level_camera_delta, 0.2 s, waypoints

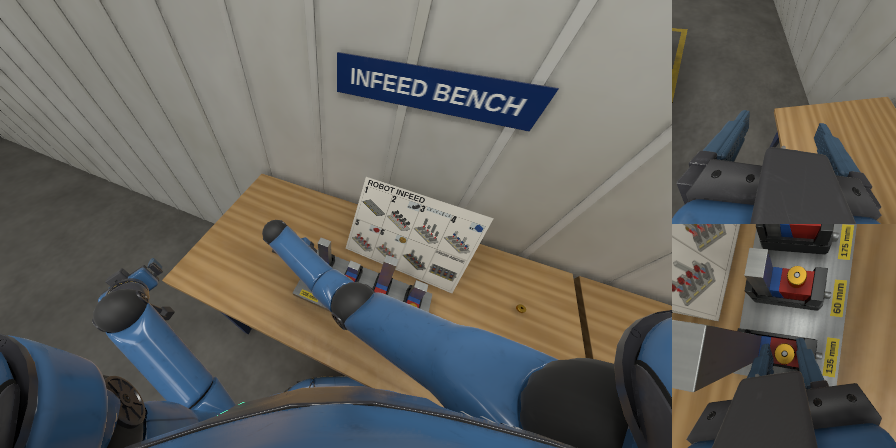R -60 766 394, 50 86 -5, -10 0 -99, 35. L -517 586 274, -56 60 57, 68 -5 73, 94. Base. Camera 851, 0 80 61, 100 0 0

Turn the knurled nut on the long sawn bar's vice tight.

R500500501500489501500 L500500500 B500500500
